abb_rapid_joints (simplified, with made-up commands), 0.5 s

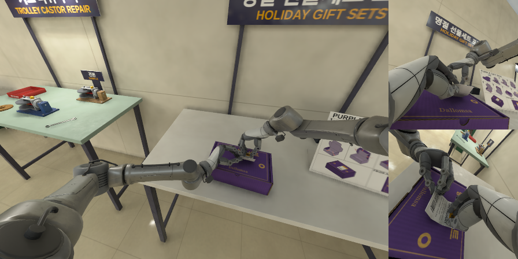R joints 95 28 -123 53 -9 46 102, 727 8 899, -4 -5 -100, 12 99 -5, 14, tips 16 35 134, 24 65 135, 6 65 134, -11 67 132. L joints 37 48 -55 114 132 32 -32, 657 43 925, 47 -83 -28, -74 -20 -64, 0, tips 17 -43 134, 25 -58 135, 6 -55 135, -11 -56 131. Torso joints 686. Base. Head 23 34. Camera 136 36 1403, 76 32 -57, 39 -92 0
T_ROB_R: MoveAbsJ [95.1,27.8,-122.6,53.3,-9.3,46.1,101.8], v10, fine, tool0;
T_ROB_R: g_MoveTo 14.0;
T_ROB_R: Set_thumb [15.9,34.8,134.5];
T_ROB_R: Set_index [24.3,65.1,135.0];
T_ROB_R: Set_middle [6.4,64.7,134.4];
T_ROB_R: Set_ring [-11.4,67.1,131.6];
T_ROB_L: MoveAbsJ [36.7,47.5,-55.2,114.3,131.6,31.8,-31.5], v10, fine, tool0;
T_ROB_L: g_MoveTo 0.0;
T_ROB_L: Set_thumb [17.3,-42.6,133.8];
T_ROB_L: Set_index [24.6,-57.5,134.8];
T_ROB_L: Set_middle [6.1,-54.8,134.8];
T_ROB_L: Set_ring [-10.8,-55.8,130.9];
Set_torso [686.0];
Set_base [0.0,0.0,0.0];
Set_head [23.0,34.4];

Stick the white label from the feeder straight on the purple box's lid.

T_ROB_R: MoveAbsJ [94.5,27.3,-123.0,52.5,-9.3,46.5,101.8], v10, fine, tool0;
T_ROB_R: g_MoveTo 21.3;
T_ROB_R: Set_thumb [15.9,34.0,133.6];
T_ROB_R: Set_index [25.3,71.1,136.0];
T_ROB_R: Set_middle [6.3,73.2,138.1];
T_ROB_R: Set_ring [-11.4,67.0,131.6];
T_ROB_L: MoveAbsJ [36.6,47.6,-55.3,114.5,131.7,31.9,-31.6], v10, fine, tool0;
T_ROB_L: g_MoveTo 1.9;
T_ROB_L: Set_thumb [17.0,-40.4,134.2];
T_ROB_L: Set_index [24.7,-59.7,134.9];
T_ROB_L: Set_middle [6.1,-56.8,135.0];
T_ROB_L: Set_ring [-10.8,-58.3,131.0];
Set_base [0.1,-0.2,0.0];
